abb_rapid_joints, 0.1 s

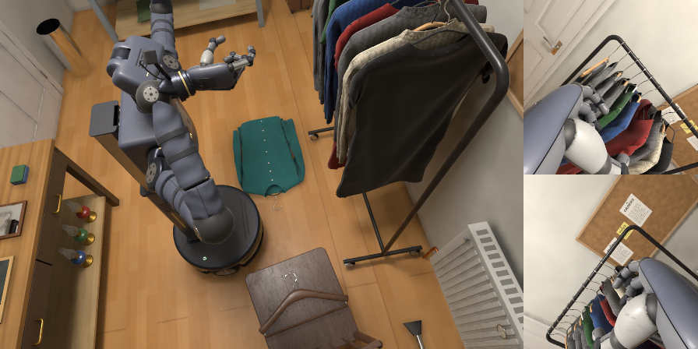R joints 130 50 -48 120 -106 90 -32, 368 -135 1620, 59 81 1, 81 -59 -3, 40, tips 15 8 119, 15 82 116, 6 44 74, -10 40 66, -21 39 60. L joints 43 91 30 105 101 -82 101, 365 414 1549, 63 -76 -16, -75 -65 12, 40, tips 15 -8 119, 15 -82 115, 6 -44 74, -10 -40 66, -22 -39 60. Torso joints 763. Camera 388 -767 2151, -3 48 -88, 98 -15 -12
T_ROB_R: MoveAbsJ [129.9,49.9,-47.9,119.7,-106.4,90.2,-31.9], vmax, fine, tool0;
T_ROB_R: g_MoveTo 39.9;
T_ROB_R: Set_thumb [15.4,8.0,119.0];
T_ROB_R: Set_index [15.3,82.1,115.5];
T_ROB_R: Set_middle [6.0,43.7,74.4];
T_ROB_R: Set_ring [-10.0,39.9,66.1];
T_ROB_R: Set_little [-21.5,38.8,59.7];
T_ROB_L: MoveAbsJ [43.2,90.6,30.3,104.6,101.3,-82.1,101.0], vmax, fine, tool0;
T_ROB_L: g_MoveTo 40.1;
T_ROB_L: Set_thumb [15.4,-7.6,119.1];
T_ROB_L: Set_index [15.3,-81.8,115.4];
T_ROB_L: Set_middle [6.0,-43.6,74.4];
T_ROB_L: Set_ring [-10.0,-39.8,66.2];
T_ROB_L: Set_little [-21.5,-38.9,60.0];
Set_torso [763.4];

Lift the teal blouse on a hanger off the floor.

T_ROB_R: g_MoveTo 31.3;
T_ROB_R: Set_thumb [15.4,13.0,110.0];
T_ROB_R: Set_index [16.3,79.1,108.5];
T_ROB_R: Set_middle [5.8,43.1,75.1];
T_ROB_R: Set_ring [-10.2,40.3,65.6];
T_ROB_R: Set_little [-20.6,38.8,59.2];
T_ROB_L: MoveAbsJ [40.8,88.3,27.7,107.6,100.1,-83.2,97.9], vmax, fine, tool0;
T_ROB_L: g_MoveTo 31.7;
T_ROB_L: Set_thumb [15.4,-12.6,110.1];
T_ROB_L: Set_index [16.3,-78.8,108.4];
T_ROB_L: Set_middle [6.0,-43.6,74.2];
T_ROB_L: Set_ring [-10.0,-39.9,66.1];
T_ROB_L: Set_little [-21.6,-39.1,59.5];
